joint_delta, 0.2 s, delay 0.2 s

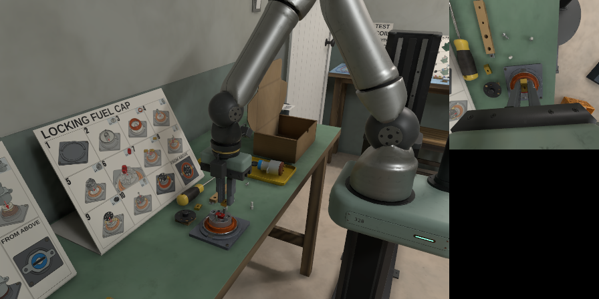R joints 87 25 39 127 -27 37 -28, 277 -314 876, -1 1 -100, 0 100 1, 13. Torso joints 488. Base. Camera 915 37 1327, -80 -44 -40, -49 87 1

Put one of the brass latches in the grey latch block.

R492502494499496493513487 B500500500
